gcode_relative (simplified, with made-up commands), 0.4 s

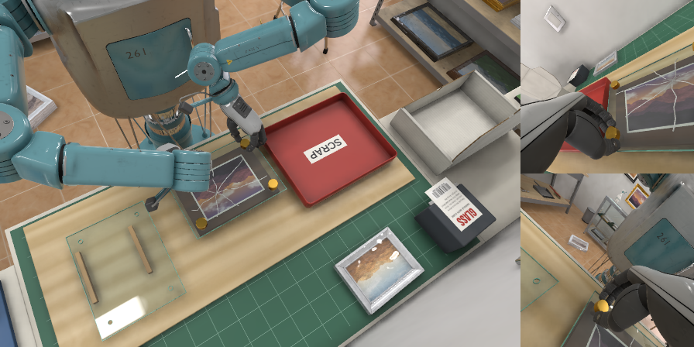R 402 -89 65, 0 0 -100, -100 -1 0, 21, tips 15 29 124, 24 64 125, 7 65 126. L 398 100 65, 0 0 -100, -85 -53 0, 20, tips 13 -29 124, 24 -64 126, 6 -65 126. Base. Camera 771 -130 768, -35 28 -89, 51 86 6

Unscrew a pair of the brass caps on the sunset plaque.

T1 G91 G1 X-0.4 Y-0.2 Z-0.4 A0.0 B0.2 C-42.3 S35.0
T1 M100 (thumb) -0.1 -7.5 0.2
T1 M100 (index) 0.4 10.5 0.0
T1 M100 (middle) 0.1 8.1 0.4
T2 G91 G1 X0.9 Y1.3 Z0.3 A0.0 B0.3 C-41.3 S36.7
T2 M100 (thumb) 0.9 9.3 0.3
T2 M100 (index) -0.4 -10.2 -0.6
T2 M100 (middle) 0.0 -5.5 0.1
